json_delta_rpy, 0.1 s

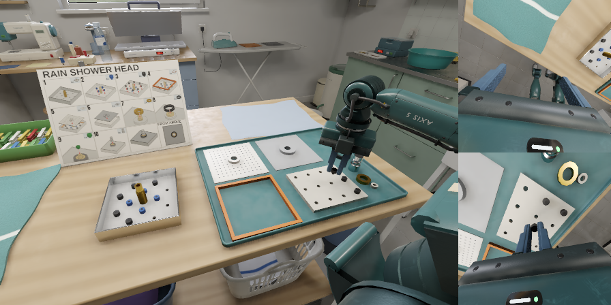R 304 -533 72, 0 -1 -100, -90 -43 0, 13. L 480 244 254, 0 0 -100, 0 -100 0, 110. Base. Head -35 36. Camera 101 -50 442, 67 -46 -59, -57 -82 0

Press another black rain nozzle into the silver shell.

{"right": {"position": {"x": 7.4, "y": 18.6, "z": 8.8}, "rotation": {"roll": 0.0, "pitch": -0.1, "yaw": 0.2}, "grip": 0.00}}
